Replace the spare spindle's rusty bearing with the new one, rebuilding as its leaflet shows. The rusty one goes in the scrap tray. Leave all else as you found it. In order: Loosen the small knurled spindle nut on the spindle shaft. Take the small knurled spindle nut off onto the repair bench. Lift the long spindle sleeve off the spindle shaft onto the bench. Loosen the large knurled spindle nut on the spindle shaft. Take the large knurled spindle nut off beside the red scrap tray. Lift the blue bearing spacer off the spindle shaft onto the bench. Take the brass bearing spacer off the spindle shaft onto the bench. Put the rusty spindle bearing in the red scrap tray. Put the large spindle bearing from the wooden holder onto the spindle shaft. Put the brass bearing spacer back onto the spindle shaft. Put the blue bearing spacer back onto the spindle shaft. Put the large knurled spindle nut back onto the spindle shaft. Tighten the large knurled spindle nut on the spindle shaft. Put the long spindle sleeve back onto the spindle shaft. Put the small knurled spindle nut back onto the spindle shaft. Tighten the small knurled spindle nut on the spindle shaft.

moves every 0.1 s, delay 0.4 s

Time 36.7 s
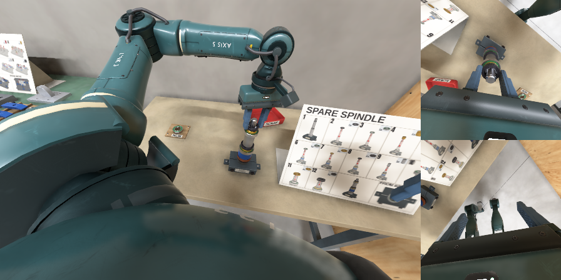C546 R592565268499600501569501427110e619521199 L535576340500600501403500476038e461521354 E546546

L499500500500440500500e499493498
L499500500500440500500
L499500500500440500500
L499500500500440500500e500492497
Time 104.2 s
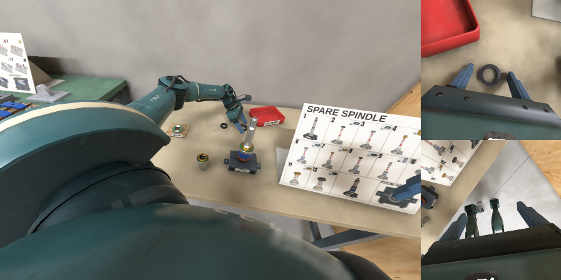C546 R592564268499600501569501427110e619520199 L548626397553582479464500407075e472555356 E546546

L479484458495513493500
L481487451494513492500
L483489447494513492500
L485490447494514493500
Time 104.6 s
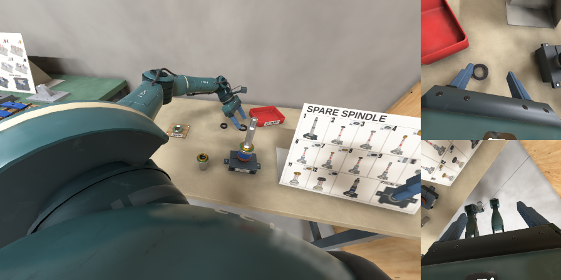C546 R592564268499600501569501427110e619520199 L541614391556577469451501413075e462551357 E546546

L487491447493514494500e479496494
L488492449493513494500
L490494460495510495500
L493497474496506497500
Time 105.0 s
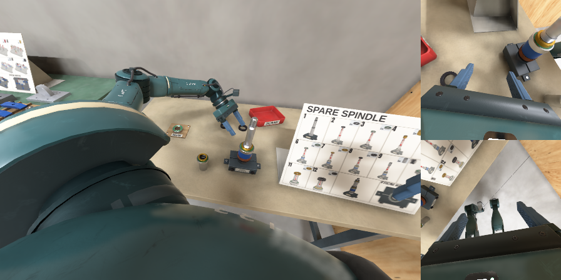C546 R593564268499600501569501427110e619520199 L534609371557568453436501423075e445550354 E546546

L497498487497503498500
L499499493498502499500
L499500496
hold
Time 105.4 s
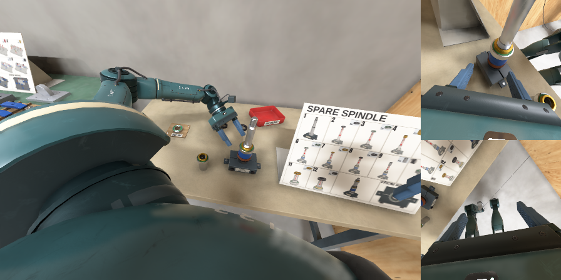C546 R593563268499600501569501427110e619520199 L529605352553559440424501434075e437548352 E546546

hold
hold
hold
L503501496
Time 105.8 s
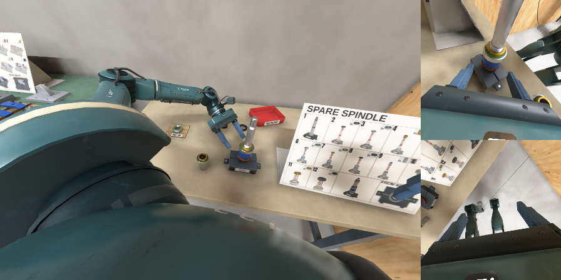C546 R593563268499600501569501427110e619520199 L528605349552557437423500436075e436549351 E546546

L507503491
L512506485
L515507482
L514506483
L510504488501500500500
L505502494
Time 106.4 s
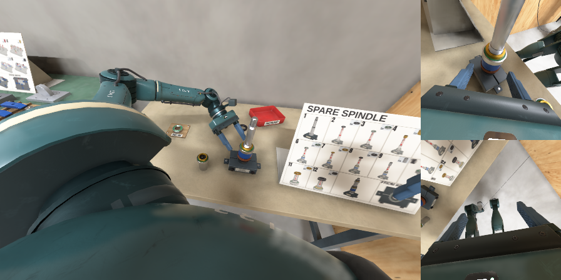C546 R592563268499600501569501427110e619520199 L530606347552557437423500436075e436549351 E546546

hold
hold
L500500500500500500460
L500500500500500500460
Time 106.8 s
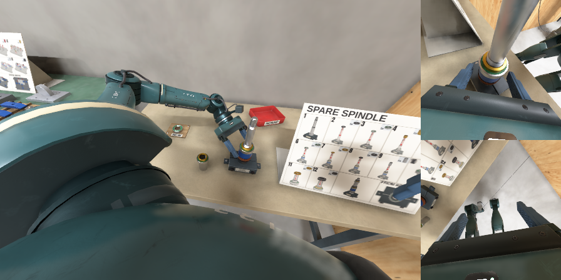C546 R592563268499600501569501427110e619520199 L535608341552558437423501436075e439550352 E546546

L500500500500500500460
L500500500500500500460
L500500500500500500460
L500500500500500500490
L500500500500500500490
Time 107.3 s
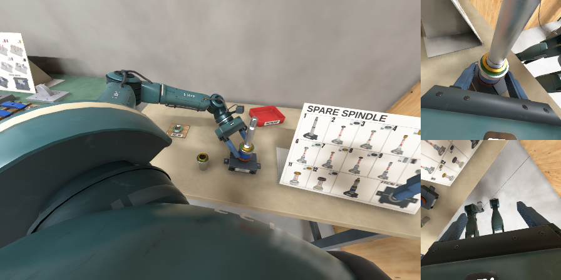C546 R592563268499600501569501427110e619520199 L535608340552558437423501436061e439550352 E546546

L500500500500500500490
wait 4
L500496500
L500490500
L500480500
L500470500
L500461501
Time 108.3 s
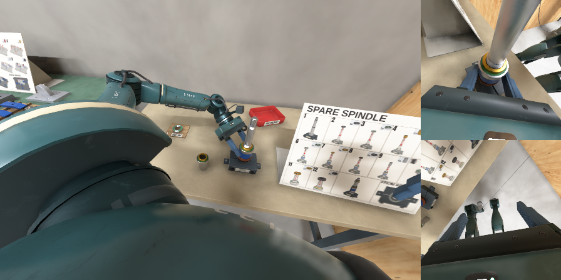C546 R593563268499600501569501427110e619520199 L535608340552558437423501436051e439550352 E546546

L500454500
L500453500e494484499
L500452500
L500452500
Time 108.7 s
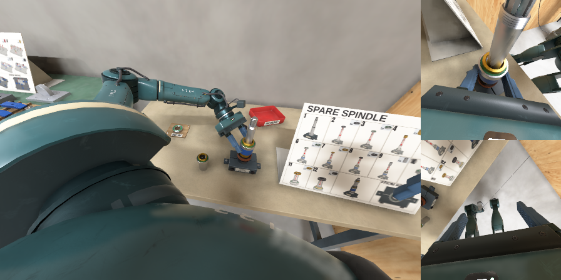C546 R593563268499600501569501427110e619520199 L535601340552558437423501436051e437548352 E546546

L500454500
L500458500
L500466500
L500476500
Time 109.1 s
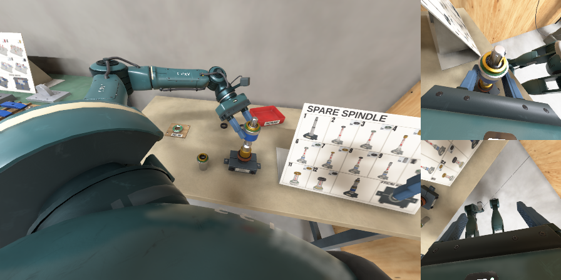C546 R593563268499600501569501427110e619520199 L535581341552558438423501436051e435542351 E546546

L500485500
L500493499
hold
hold
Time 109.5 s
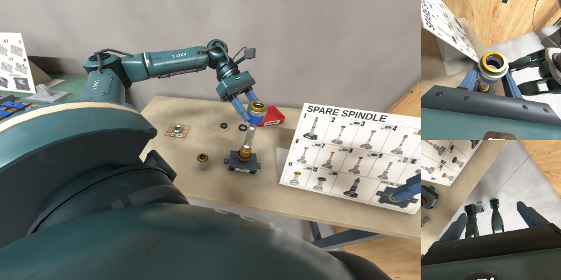C546 R592564268499600501569501427110e619520199 L535564341552558438423501436051e435539351 E546546

hold
L502499506
L504499512
L509500523
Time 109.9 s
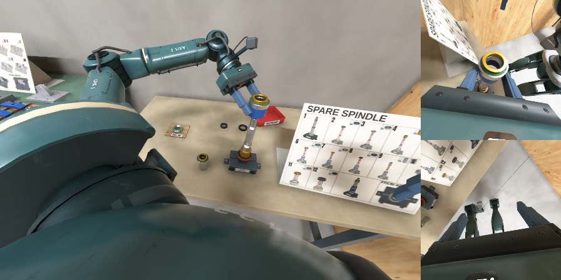C546 R592563268499600501569501427110e619520199 L535560340552558437423501436051e435538351 E546546

L512504533
L514515539
L514527540e529505508
L513538534e526507506
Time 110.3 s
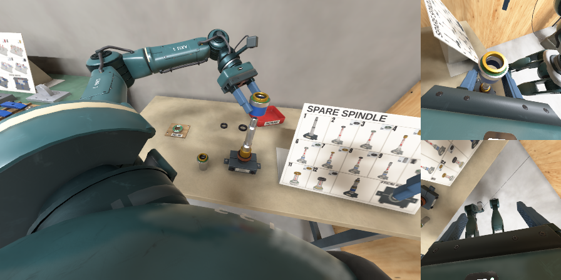C546 R593563268499600501569501427110e619520199 L536560344552558437423501436051e437538352 E546546

L510546526
L507551518
L504554513
L503555508
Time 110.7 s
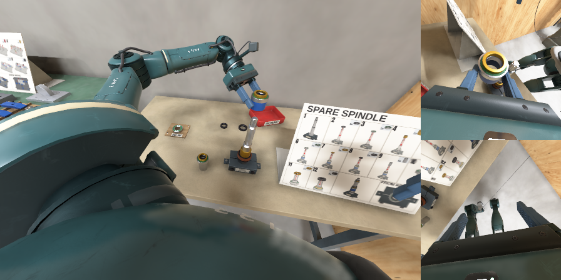C546 R592563268500600501569501427110e619520199 L542568360552558437423500437051e447539355 E546546

L502555505500500500500
L501555502
L500554501e516521498
L500549500
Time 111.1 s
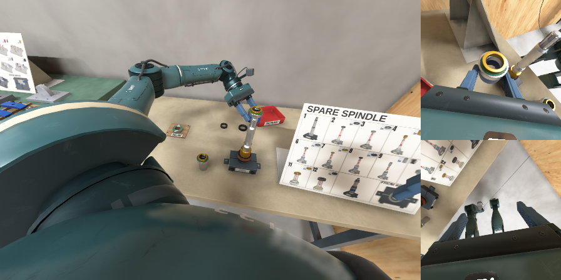C546 R592564268500600501569501427110e619520199 L545590367552558437423500436051e456546356 E546546

L500541500
L499531500
L500519500
L500512500
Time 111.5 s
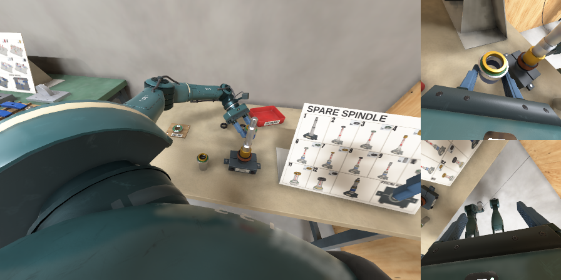C546 R592564268499600501569501427110e619520199 L545613368552557437423500437051e462556356 E546546

L500508500
L500504500
hold
hold
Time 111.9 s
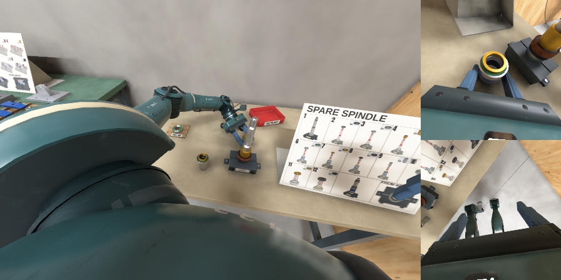C546 R593563268499600501569501427110e619520199 L545625368552557437423500437051e467563354 E546546

L500502500500500500518
hold
hold
hold
L499500500
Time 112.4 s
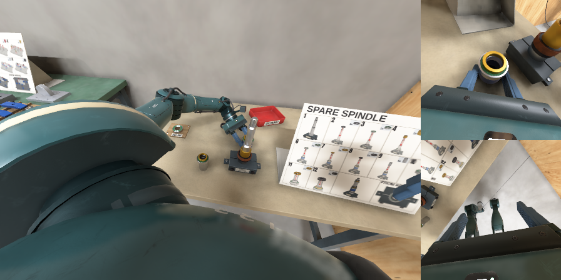C546 R593564268499600501569501427110e619520199 L545626368552557437423500436051e468564354 E546546

L497495503
L494489507
L489479513501500501500
L484473518501500501491
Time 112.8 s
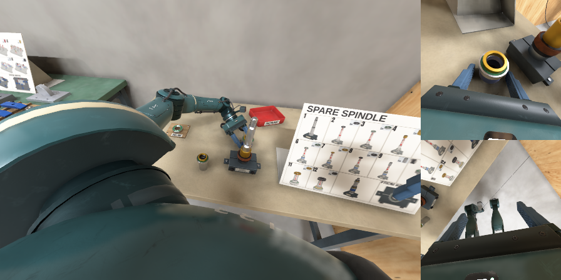C546 R592564268499600501569501427110e619520199 L545626368552557437423500437069e468564354 E546546

L483474517
L485480509
L487483494501500501500
L487484479
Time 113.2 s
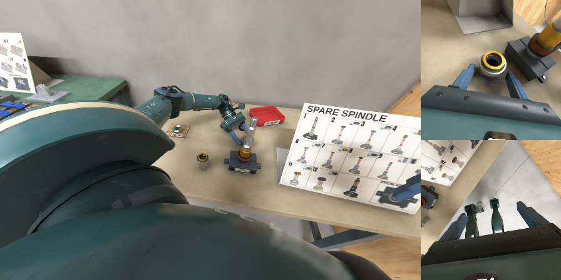C546 R592564268499600501569501427110e619520199 L543622371552558437423500437069e466562354 E546546

L487485465501500501500
L488487458501500501500e457484493
L489488455e462484492
L490489458
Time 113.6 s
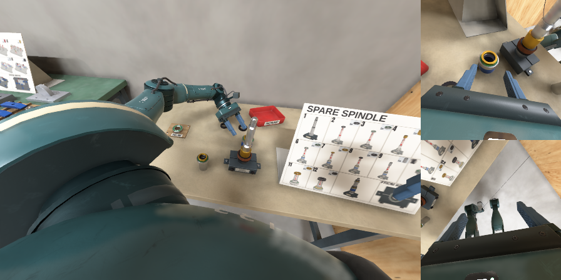C546 R592564268499600501569501427110e619520199 L536613374551559438423500436060e460557355 E546546

L493493470500500501500
L496496483
L498498491500501500500
L499499495
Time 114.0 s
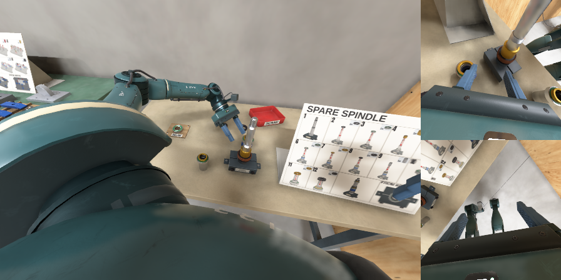C546 R593564268499600501569501427110e619520199 L531607358551561439423501436060e442550353 E546546

hold
hold
hold
hold
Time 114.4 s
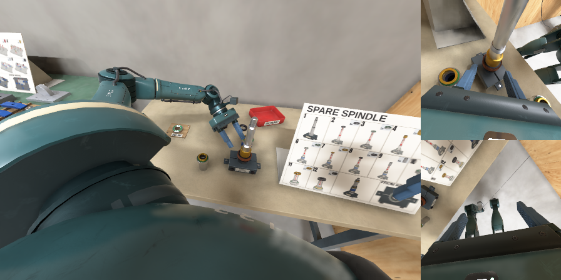C546 R593564268499600501569501427110e619520199 L529605349550562440423500436060e436548351 E546546

hold
L503502496
L507503491
L513505485
L516507481
L514506483
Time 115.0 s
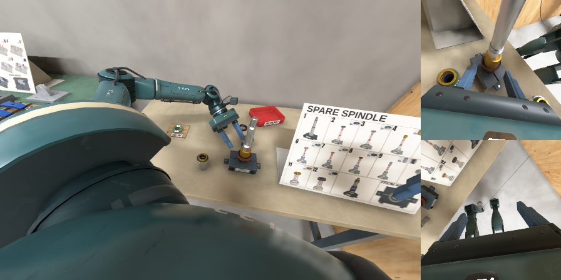C546 R593563268499600501569501427110e619520199 L529605348550562439423500437060e436548351 E546546

L509504489
L505502494
hold
hold
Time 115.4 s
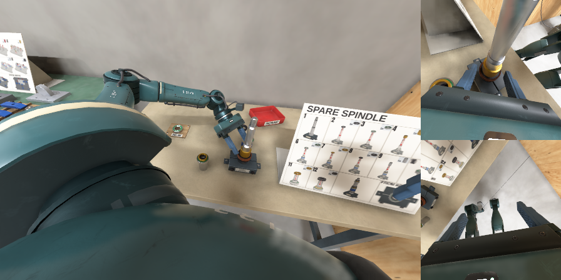C546 R592564268499600501569501427110e619520199 L534607342550562439422500437060e438549352 E546546

L500500500500500500460
L500500500500500500460
L500500500500500500460
L500500500500500500460
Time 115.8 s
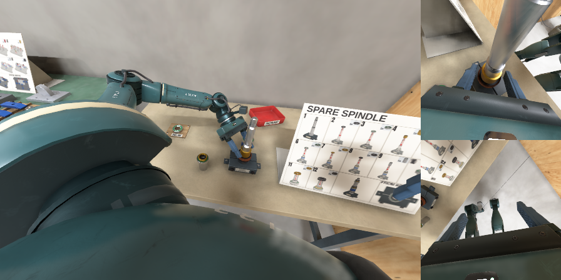C546 R592564268499600501569501427110e619520199 L536608340550562439423500437060e440550353 E546546

L500500500500500500460
hold
hold
hold
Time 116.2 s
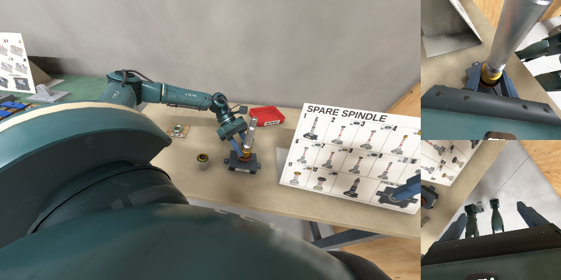C546 R592563268499600501569501427110e619520199 L536608340550562439423500437040e440550353 E546546

L500493500
L500484500
L500469501
L500458501
L500452500
L500451500
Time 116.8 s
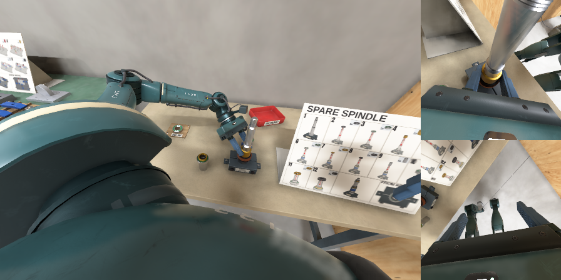C546 R592564268499600501569501427110e619520199 L536606339550562439423500437039e440550352 E546546

L500451500500500500500e496484500
L500450500
L500451499
L500456499
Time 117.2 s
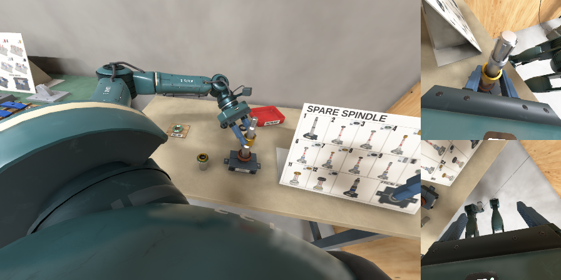C546 R593563268499600501569501427110e619520199 L536589340550562440423500437039e437546352 E546546

L500465500
L500477500
L500489500
hold
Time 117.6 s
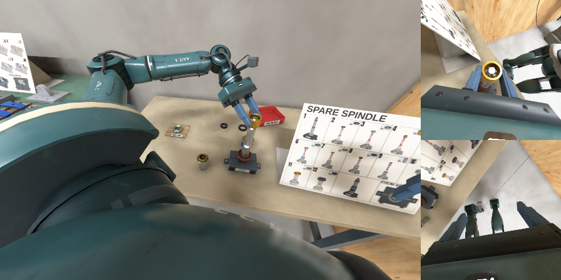C546 R593564268499600501569501427110e619520199 L536568340550562440423500436039e436540352 E546546

hold
hold
L497500507
L493500516
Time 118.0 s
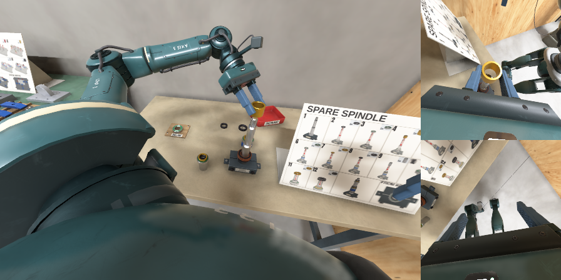C546 R592564268499600501569501427110e619520199 L536560339550562440423500436039e437538352 E546546

L487504529
L482510538
L481520540
L482529537
L485538532
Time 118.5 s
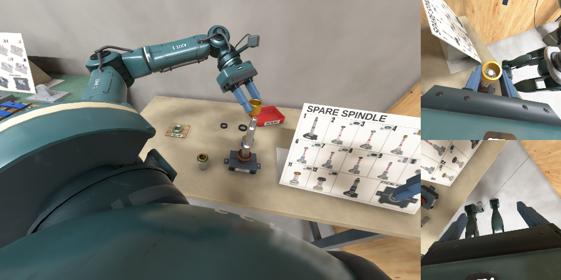C546 R592564268499600501569501427110e619520199 L534560344550562440423501436039e436538352 E546546

L488543526e504507502
L491548520e506508502
L493549516e507511502
L495551512e510514503
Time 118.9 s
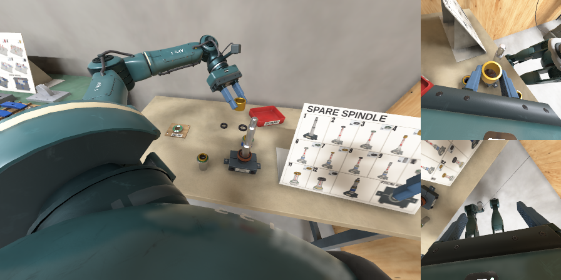C546 R593564268499600501569501427110e619520199 L526570360550562439423500436039e436540352 E546546

L496552509e511514503
L497552507
L498551505
L498550503
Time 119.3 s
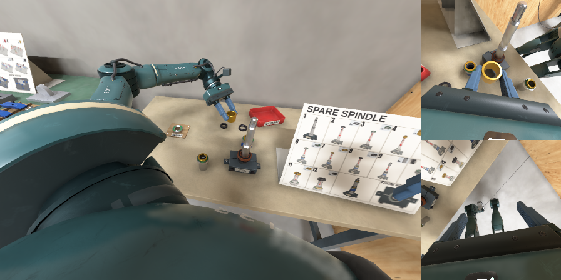C546 R592564268499600501569501427110e619520199 L523590368550562439423500437039e439545353 E546546

L499545502
L500533501
L500520500
L500512500
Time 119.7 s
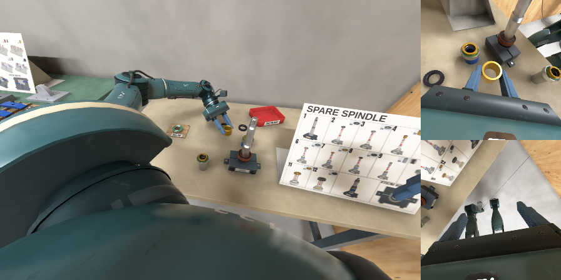C546 R593564268499600501569501427110e619520199 L522612371550562439423500437039e444551354 E546546

L500509500
hold
hold
hold
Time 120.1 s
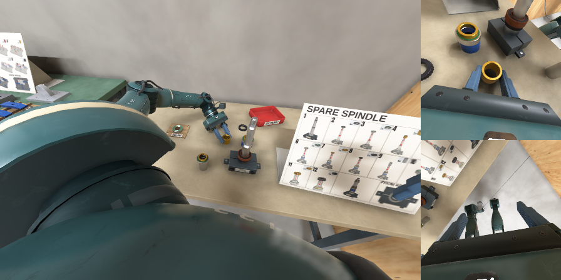C546 R593564268499600501569501427110e619520199 L521625371550562439423500437039e449558354 E546546

L500503500500500500515
hold
hold
hold
L500495500501500500520
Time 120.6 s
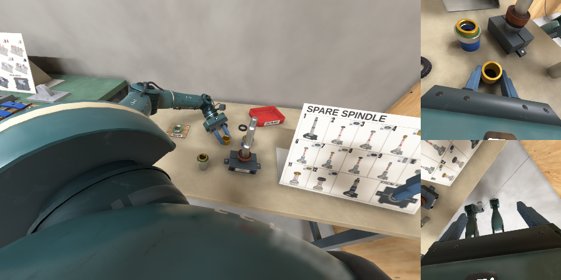C546 R593564268499600501569501427110e619520199 L522626371550561439423500436039e450559354 E546546

L499488501
L497479502501500501500
L494472504501500502500
L494473502502500502500
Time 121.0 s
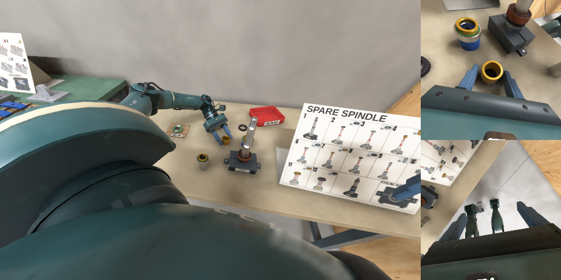C546 R592564268499600501569501427110e619520199 L522627371550561439423500436054e450559354 E546546

L497480496
L504487482502500501500
L512489468502500502500e485488497
L517489458502500502500e485488496
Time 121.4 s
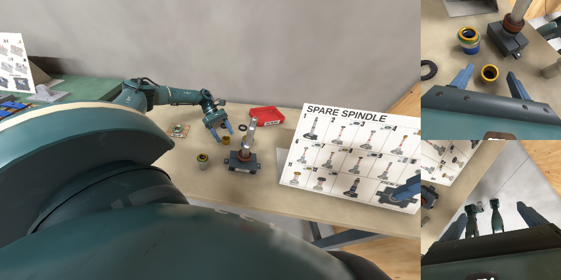C546 R593564268499600501569501427110e619520199 L520619372549563440423500436074e446555354 E546546

L519490455503500502500e489491497
L517492462502500502500
L511495474501500501500
L506497486
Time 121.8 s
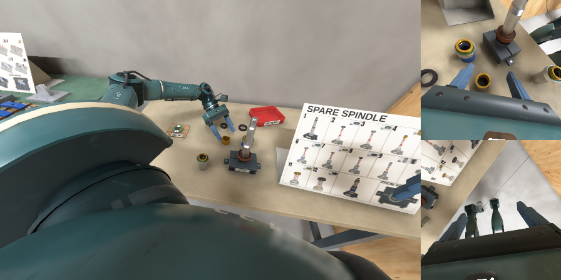C546 R593564268499600501569501427110e619520199 L522612365548566442423500436074e440550352 E546546

L503498493500500500500
L502499497
hold
hold
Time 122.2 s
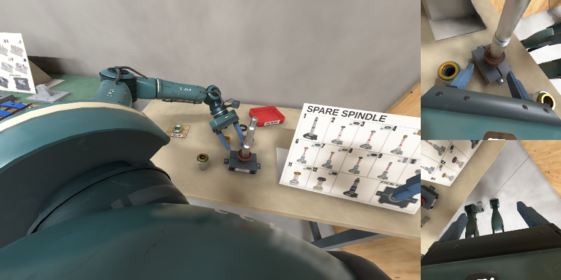C546 R592564268499600501569501427110e619520199 L528609350546569445423500436074e437548352 E546546

hold
hold
L500500499
hold
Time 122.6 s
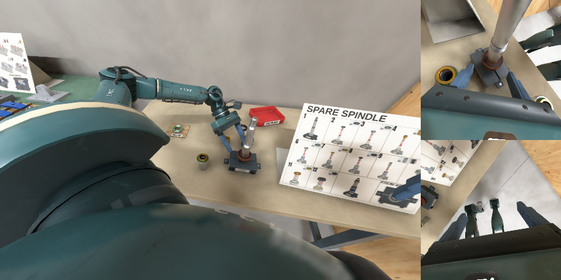C546 R592564268499600501569501427110e619520199 L529608348546570445423500436074e437548352 E546546

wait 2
L503502496
L507503491
L513505485
L516506481
L514506483
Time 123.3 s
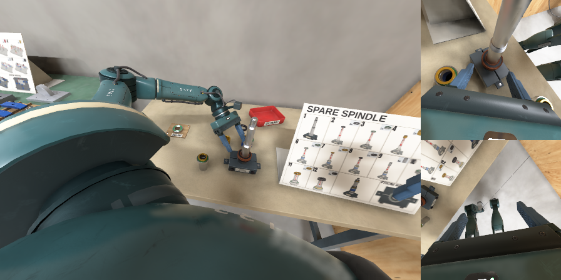C546 R593564268499600501569501427110e619520199 L529608348546569445423500436074e437548352 E546546

L510504488
L504502494
hold
L500500500
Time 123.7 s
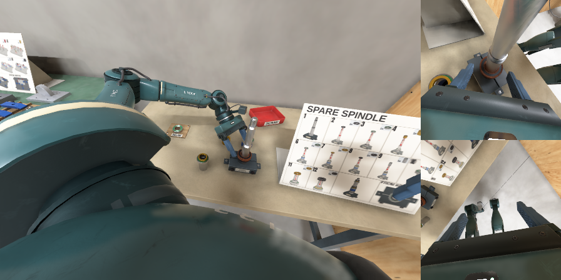C546 R593564268499600501569501427110e619520199 L534610342546569445423500436074e440549353 E546546

L500500501500500500460
L500500500500500500460
L500500500500500500460
L500500500500500500460
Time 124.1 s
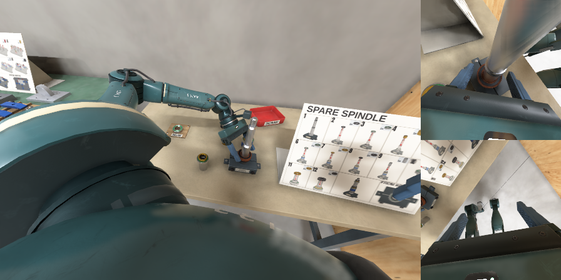C546 R593564268499600501569501427110e619520199 L536611339546570445423500436074e441550353 E546546

L500500500500500500460
L500500500500500500490
L500500500500500500490
L500500500500500500490
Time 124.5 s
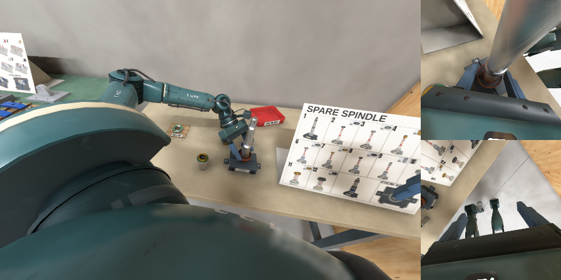C546 R592564268499600501569501427110e619520199 L536611339546570445423500436056e441550353 E546546

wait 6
L500492500
L500482500
L500468500
L500456500
L500449500e493483499
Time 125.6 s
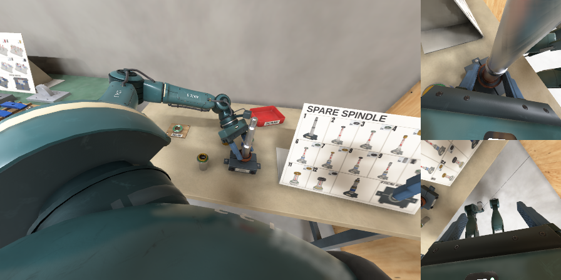C546 R592564268499600501569501427110e619520199 L536611339546570445423500436053e441550353 E546546

L500448500
L500447500
L500449499
L500450499
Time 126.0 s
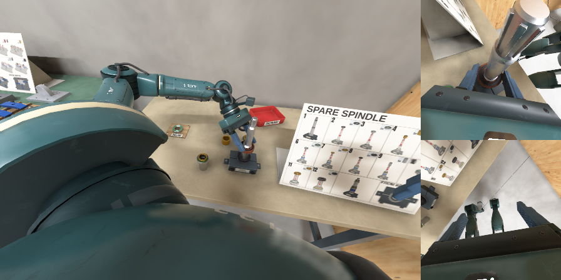C546 R593564268499600501569501427110e619520199 L536596339546570445423500436053e439546353 E546546

L500452500
L500462500
L500475500
L501488500
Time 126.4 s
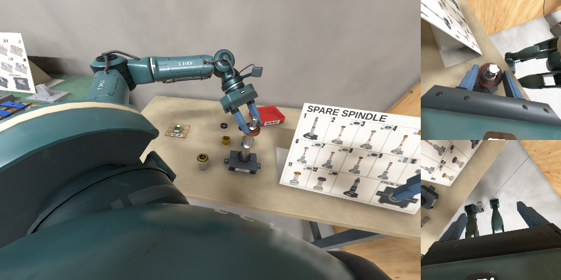C546 R593563268499600501569501427110e619520199 L536574339546570445423500436053e437540352 E546546

hold
L500500500
hold
L500500501
